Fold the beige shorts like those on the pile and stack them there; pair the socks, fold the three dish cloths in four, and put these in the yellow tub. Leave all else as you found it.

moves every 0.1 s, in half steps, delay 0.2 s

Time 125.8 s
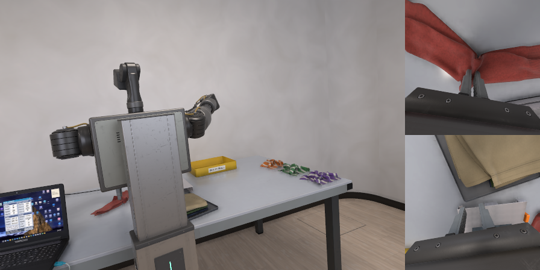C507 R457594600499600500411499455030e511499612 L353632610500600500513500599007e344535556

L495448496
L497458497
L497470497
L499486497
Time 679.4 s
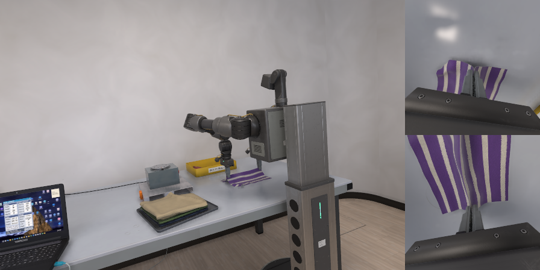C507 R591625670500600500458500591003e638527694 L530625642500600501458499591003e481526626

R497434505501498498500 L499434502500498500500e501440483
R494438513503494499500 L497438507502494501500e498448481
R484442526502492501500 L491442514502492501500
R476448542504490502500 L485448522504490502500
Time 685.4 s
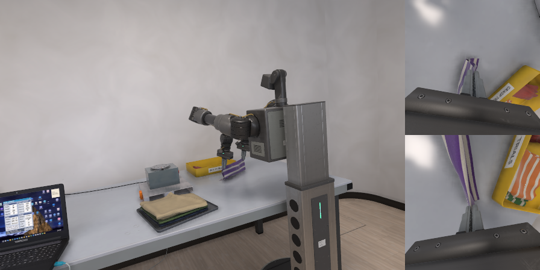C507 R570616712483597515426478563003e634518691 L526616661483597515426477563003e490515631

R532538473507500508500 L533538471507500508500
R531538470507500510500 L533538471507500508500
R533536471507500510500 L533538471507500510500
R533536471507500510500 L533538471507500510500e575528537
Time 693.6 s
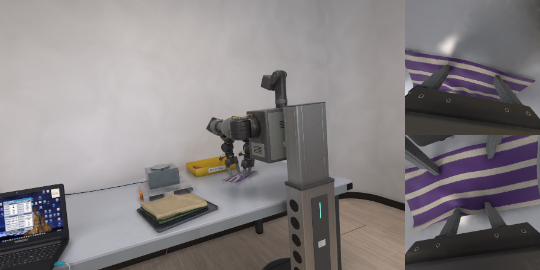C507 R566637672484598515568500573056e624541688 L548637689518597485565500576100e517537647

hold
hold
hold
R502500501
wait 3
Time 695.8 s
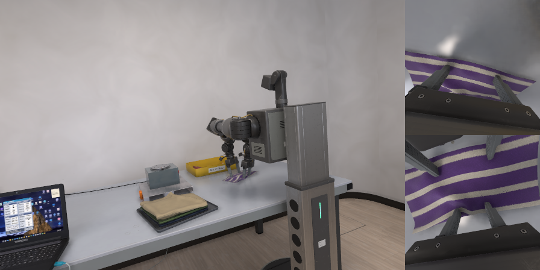C507 R566638672484597516568499573056e624542688 L549638688517597485565500576095e517538647

R501508503498500499490 L500510500500500500490
R501508503500500500490 L500510500498500499490
R502506501500500500490 L500508500498500499490
R500508500500500500490 L500508500500500500490
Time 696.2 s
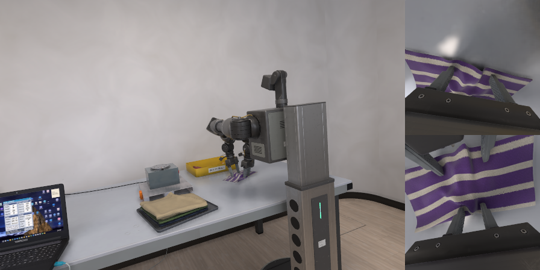C507 R566638672484598515568500573036e624542688 L549638688517598486565500576074e517538647

R500508500500500500490 L500510500500500500500
R500508500500500500490
R500508500498500499491
R500508500498500499492
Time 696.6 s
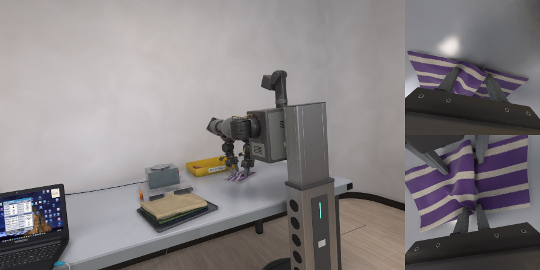C507 R566638672484597516568500573017e624542688 L549638688517597486565500576061e517538647

R499508502500500500495
L498508499
R500508500498500499495
R500510500498500499500
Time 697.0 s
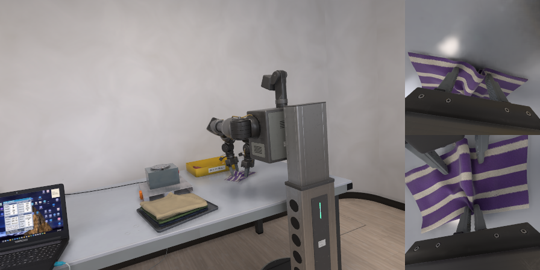C507 R566638672484597516568500573007e624542688 L549638688517597486565500576061e518538647

L500510500
R500508500
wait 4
L498508499
hold
hold
hold
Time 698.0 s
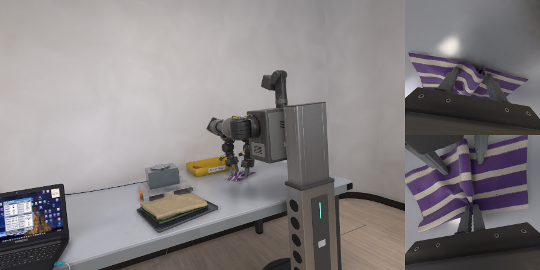C507 R566638672484597516568500573006e624542688 L549638688517597486565500576061e517538647

L499502502
L501504503
L500502504
L500500504
L500500504500502500500
hold
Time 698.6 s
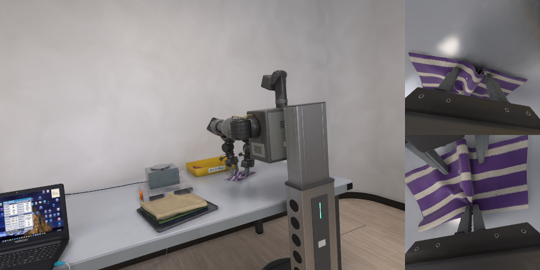C507 R566638672484597515568500573006e624542688 L549638689517597485565500576061e518538647

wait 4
L501502503
hold
L499502502
hold
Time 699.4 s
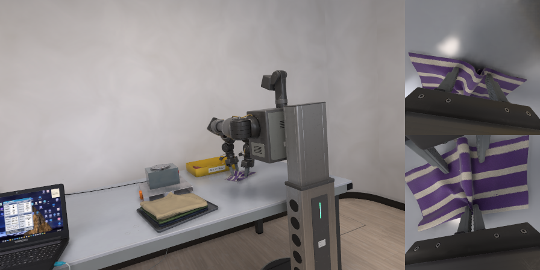C507 R566638672484597515568500573006e624542688 L549637689517597485565500576061e518538647

hold
L499502502500500500490
L499502502500500500490
L500502500498500499490
hold
L500502500500500500490
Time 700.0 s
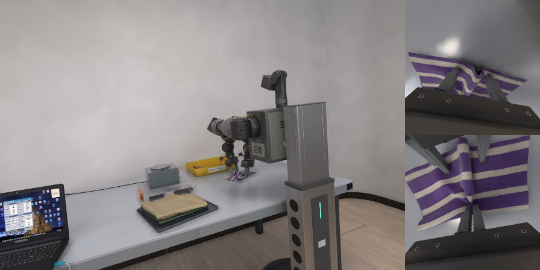C507 R566638672484597515568500573006e624542688 L549638689517597485565500576054e519538647

L499502502500500500490
L499502502500500500490
L499502502500500500490
L500502500500500500490
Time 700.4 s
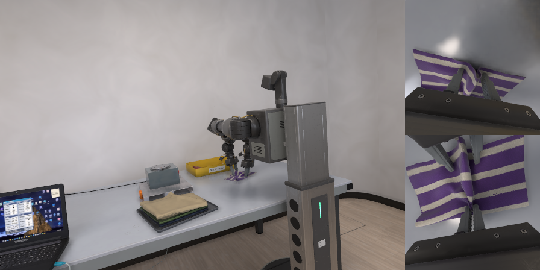C507 R566638672484597515568500573006e624542688 L549638689517597485565500576041e519538647

L498502499500500500490
L500502500500500500490
L499502502500500500490
L499502502500500500490
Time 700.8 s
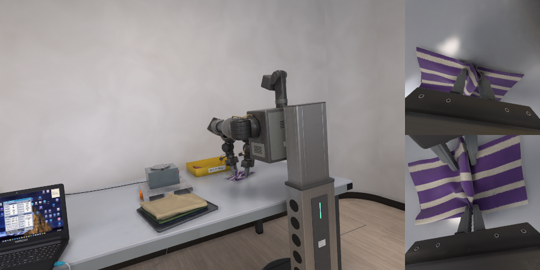C507 R566638672484597515568500573006e624542688 L549638689517597485565500576021e519538647

L499502502500500500490
L499502502500500500494
L500502500500500500494
hold
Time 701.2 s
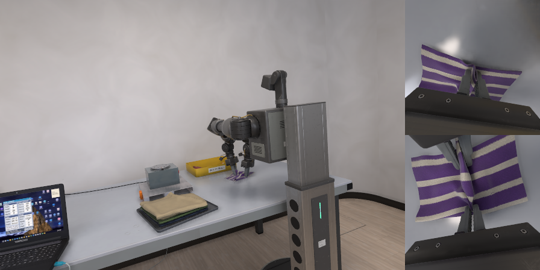C507 R566638672484597515568500573006e624542688 L549638689517597485565500576006e519538647

hold
L499502502
L499502502500500500490
hold
hold
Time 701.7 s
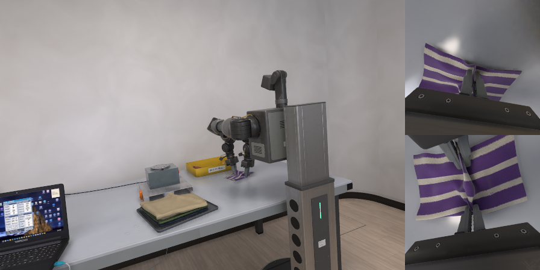C507 R566638672484597515568500573006e624542688 L549638689517597485565500576006e519538647

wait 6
R500496500 L499490502500502500500
R501482498500502500500 L499476502500504500500
R501462498 L499458502500508500500
R501448498500504500500 L500448500500510500500
R501440498 L498440499500508500500
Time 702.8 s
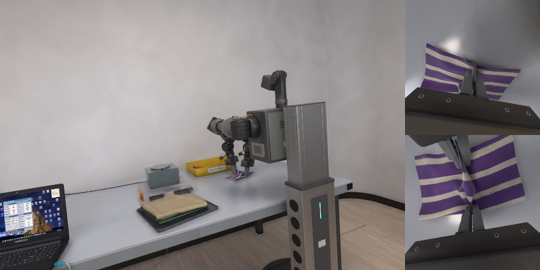C507 R566636672484597515569500573004e624541689 L549636690517597485566500575005e518536647

R501440498499502497500 L498440499
R500440500499502497490e503450499 L499440502499502502500
R500440500499500497500e502446496 L499440502
R502444501499496497500 L500442500502498501500
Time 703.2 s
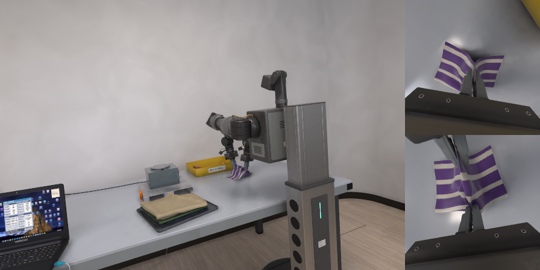C507 R566625672484597516570500571004e625533689 L549624690516597484570500571005e517528647

R501444503499492497500 L497444501504494502500
R496446514499486497500 L490446508504486500500
R493450525500480496500 L483448517503480499500
R489452537500476496500 L475452521503474499500
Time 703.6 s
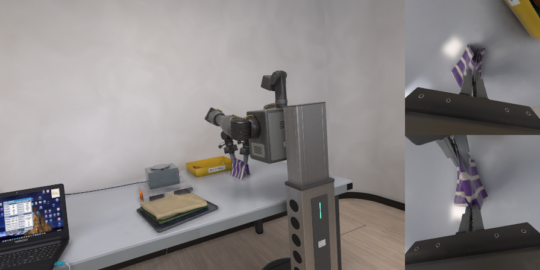C507 R566613673485598515569499573003e626523688 L548613690515598486569500573005e516520645

R490458541502474496500 L472456522503474499500
R489462543502474496500 L469462523504474500500
R489466543503474497500 L472466522504474500500
R490472541504472495500 L475472521506472501500
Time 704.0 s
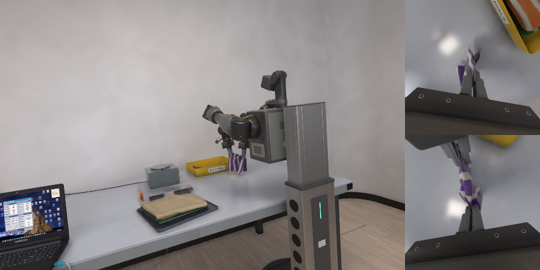C507 R564604679486598513556497583003e628516688 L544603694518598491556498583005e512515643

R489476543504472495500 L475476521506470501500
R487478542504472495500e493476490 L475478521506470501500
R486480544504472495500 L475478521506470501500
R486480544504472495500 L476480520506470501500
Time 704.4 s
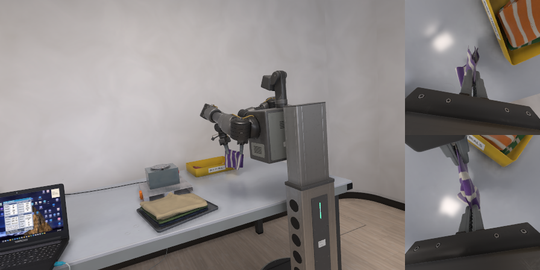C507 R562597688486598513539494592003e629512687 L539597698518598498540495592005e509513640

R484482543504472495500 L477482520506472501500
R486484544506472496500 L477484520505472503500
R484486543505472498500 L480486519505470503500
R484486543505472498500 L480486519507470503500e492490494
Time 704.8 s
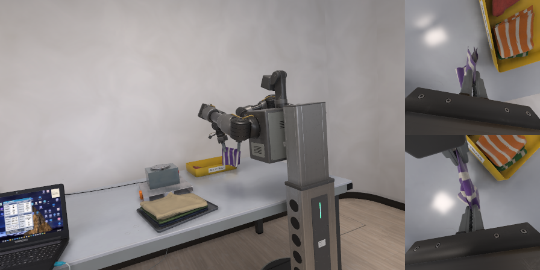C507 R559593697486598512520491597003e627508685 L534593702518598506520491598005e505512639

R482486544507470499500 L480486519507470503500
R482486544507470499500 L481486518507472503500
R481490542507472499500 L483488517505472503500
R487492533505478498500 L486490516505478503500
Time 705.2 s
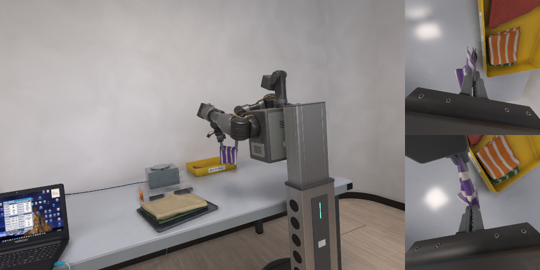C507 R555591706485598513500487599003e624507683 L530590706514598513500487599005e504510638

R489494524504484500500 L490494511504484502500
R494496513 L496496505502490501500
L499498502
hold
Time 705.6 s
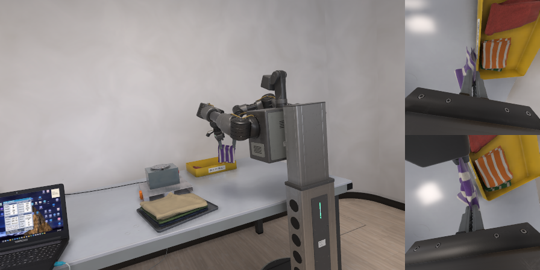C507 R552589713484598514484483597003e620507681 L527588709510598518485483597005e503510637

hold
hold
hold
hold
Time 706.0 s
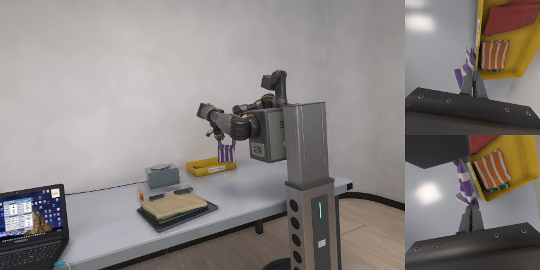C507 R552589713483597515484483597003e620507681 L527588709509598519483483597005e503510637

L501498498
hold
L501498498
hold
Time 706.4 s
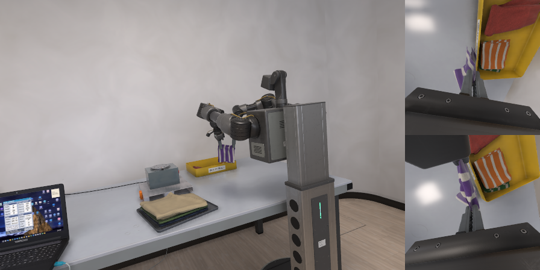C507 R552589713483598514484483597003e620507681 L527588709509598519483483597005e503510637

hold
hold
R498496514504500500500 L496496514504500502500
R494492528509500500500 L491494529510500502500
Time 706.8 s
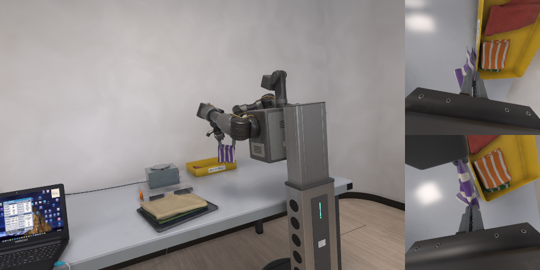C507 R552589713483598514484483597003e620507681 L527588709509598519483483597005e503510637

R488488545514500502500 L488490545514500502500
R485488555519500502500 L485490555518500504500
R483488560521498503500 L483490560520500505500
R486490559521500503500 L484492559520500505500
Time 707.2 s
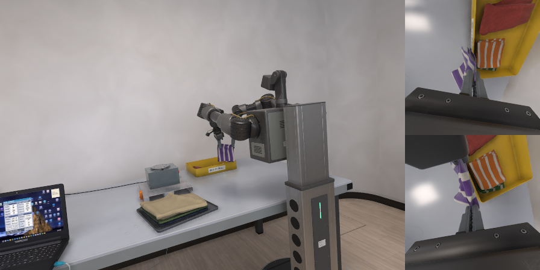C507 R550587718483597519484478596003e618507680 L525587714509597524484478596005e504511638

R485494557521500503500 L483494556522500504500
R485496555522500504500 L484498554522500504500
R485500552522500504500 L485502552524498505500
R485502551524500505500 L485502552524500505500
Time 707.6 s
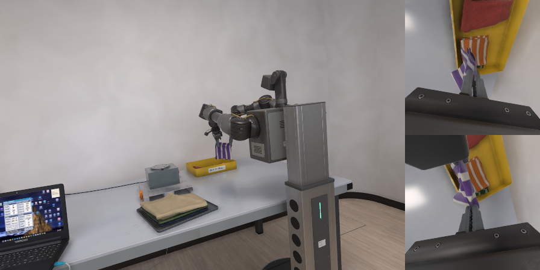C507 R547586730481593532484465592003e614510679 L522585726506593536485465592005e507513640

R485506551525500503500 L485506551527500504500
R486508549525500503500 L486508549525500503500
R485512546524500505500 L485510546525500503500
R483514545526500506500e497542507 L485512546526500506500
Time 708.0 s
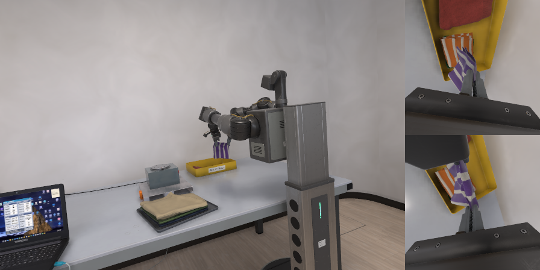C507 R544586741478586547485450585003e612514678 L519586737503586551486450585005e506517640

R485514546526500506500e497546507 L485514546526500506500
R488516545524500505500e495550506 L486516544527500504500
R486516544524498505500e493548506 L484518543525500503500
R484520543525500503500e490554498 L484520543525500503500
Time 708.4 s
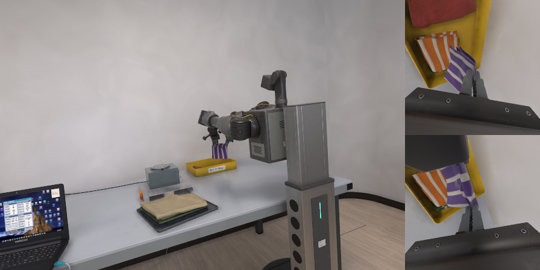C507 R541589750476576560487436576003e610521679 L516588746501576565488436576005e504523641

R484524543524500505500e485558495 L486524544524500505500
R485532542524500505500e483566490 L487530542524500505500
R485538542524500505500e478578481 L486540540524500505500
R481534540524500505500e467582467 L484534539524500505500
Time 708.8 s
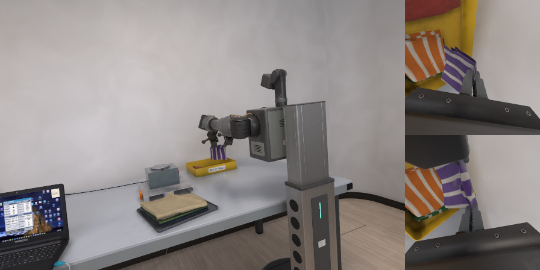C507 R538592759474565572489424564003e607532678 L513592755499564576490424564005e504531642

R477526527520498505500e466580460 L488534530519500502500
R489522519514500502500e469566462 L493524521514500502500
R505516513e483540475 L498512510
Re494518489
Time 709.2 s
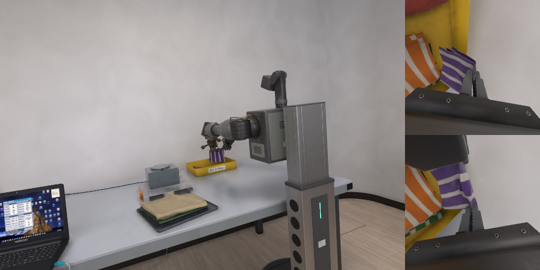C507 R534599766471552580491415552003e602548672 L510600763498553585492415552005e508544643

R501500503
R501500498
hold
hold
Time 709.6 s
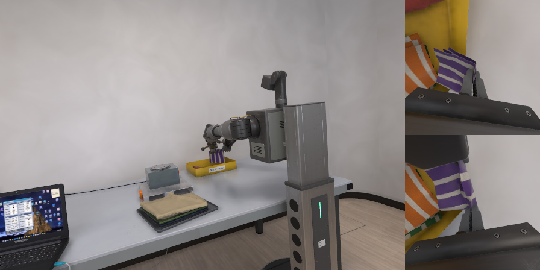C507 R535602768472550582491414550003e599553669 L510601764498550587492414550005e509547644

L500500500
hold
hold
hold
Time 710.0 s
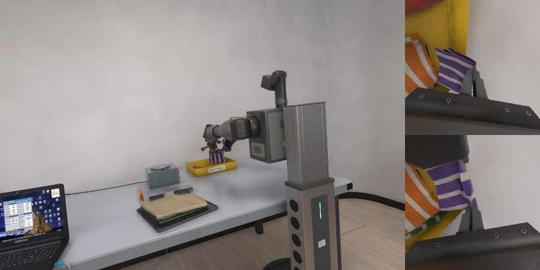C507 R535602768472550582491414550003e599553669 L510601764498550587492414550005e510547644

hold
hold
hold
hold
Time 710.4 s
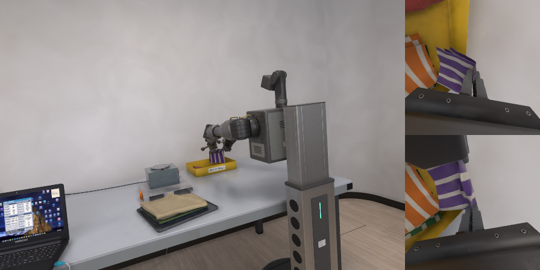C507 R535602768472550582491414550003e599553669 L510601764498550587492414550005e510547644

hold
R500500500
hold
hold
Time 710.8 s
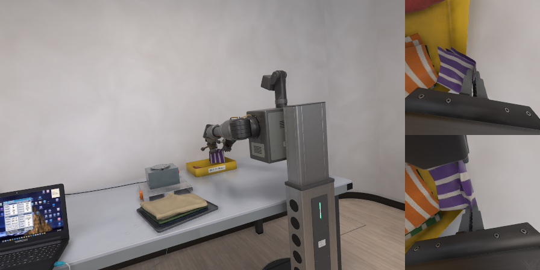C507 R535602768472550582491414550003e599553669 L510601764498550587492414550005e510547644

hold
hold
hold
hold
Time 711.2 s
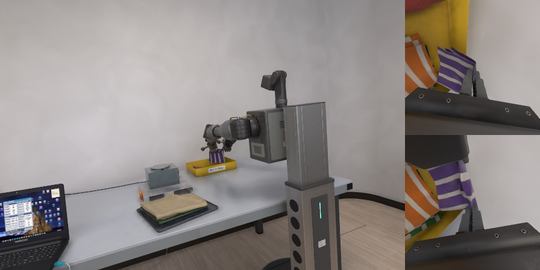C507 R535602768472550582491414550003e599553669 L510601764498550587492414550005e510547644

hold
hold
hold
hold
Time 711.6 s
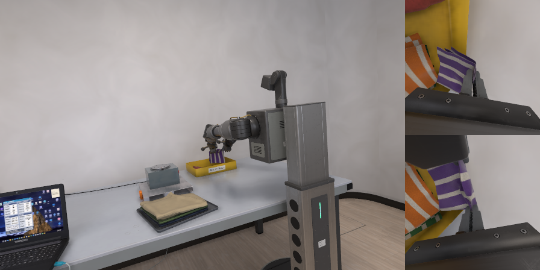C507 R535602768472550582491414550003e599553669 L510601764498550587492414550005e510547644

hold
R498498504506498501500e507502508 L499500502506498501500
R494496508512496503500e517508515 L497502501511496501500
R493496510516494503500e529504527 L497510503517494501500
R491498509518494504500e532512526 L496516505519492502500
R494508504e513518506 L497530501
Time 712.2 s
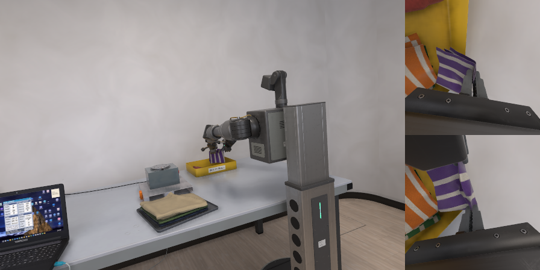C507 R534601769471547583491412546003e601553670 L509602764496547588492412547005e509548643

R497522497e494526489 L499536497
R500528487492500498500e504510500 L501538487494500499500
R503530475484500497500e520492518 L505534476484500497500
R508524468478498496500e531472532 L506526468478498494500
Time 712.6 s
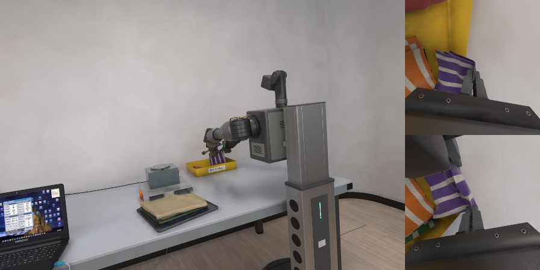C507 R533603770468540586492408539003e604556672 L509607765493540591491408539005e510555642

R512522464478498496500e530472531 L511520461477498494500
R512524464477500494500e522482519 L511522461476500495500
R510524465477500494500e509486509 L509520467478500496500
R508526468476500495500e499492502 L509522471478502496500
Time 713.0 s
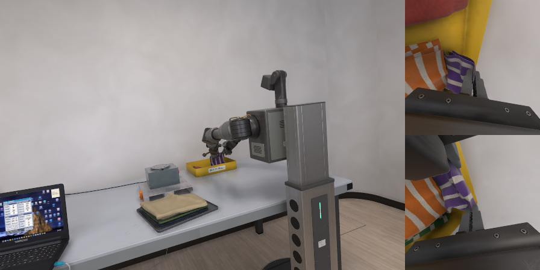C507 R534609764468551580489414551003e609553677 L510613759494551585488415551005e506552642

R509526471476502495500 L509522471476502495500
R510528469476502495500 L509522471476502495500
R509528467477502494500 L509522471477502494500
R511530467478502494500 L509524471476502495500
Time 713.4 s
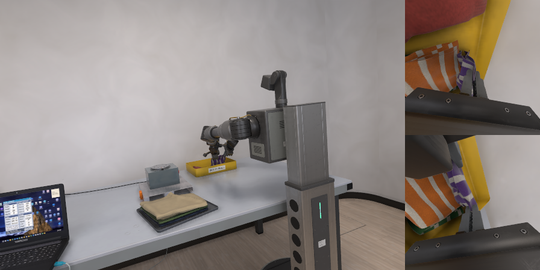C507 R536614758471565570487424564003e609552678 L512617752496564576486424563005e505549642

R510530469478502496500 L509522471476502495500
R509530471478502496500 L509522471476502495500
R509528471478504496500e455504459 L509522471476504495500
R507530466478504496500e471504473 L507522470478504496500
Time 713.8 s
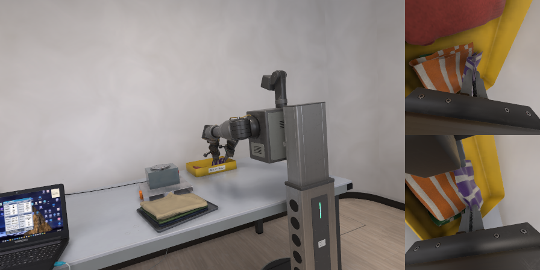C507 R538620751474576560485435575003e606552676 L514622747500576565485435575005e508547643

R512532466478504494500e504508502 L506522472479504497500
R510526474482504496500e515510511 L506520477481504498500
R509516485486502498500 L507512485486502498500
R504508491 L502506490492500498500
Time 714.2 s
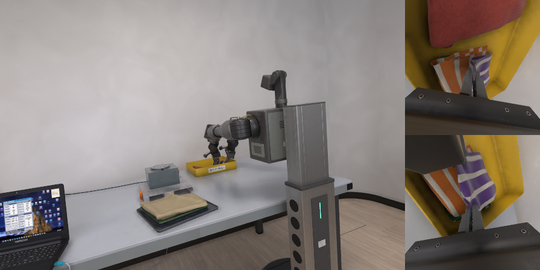C507 R539626745477585548485448584003e601553671 L515626741504585553485448584005e512547645

R501502494496500498500 L501502494496500500500
R499500497 L499500497
hold
hold
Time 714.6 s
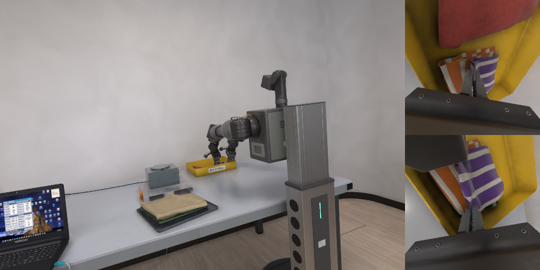C507 R541628743479588543485454588003e602554672 L516628739505588547485454588005e516548646

hold
L501504498
R502500496497500501500e509506504 L502510496498500499500
R503500493e515510509 L503516493
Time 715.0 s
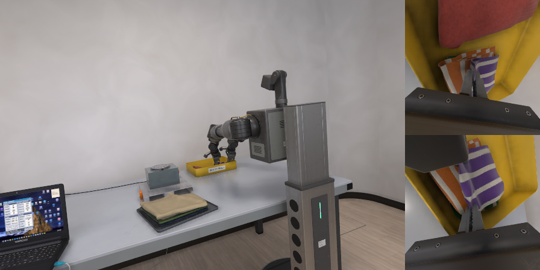C507 R541628743479588543486454588003e602554672 L516628739505588547485454588005e517548646

R505502494497500501500e520514514 L504516491496500500500
R503502493e515512509 L503514493
R503500495498500499500e512510508 L503510493
R500498496e505506503
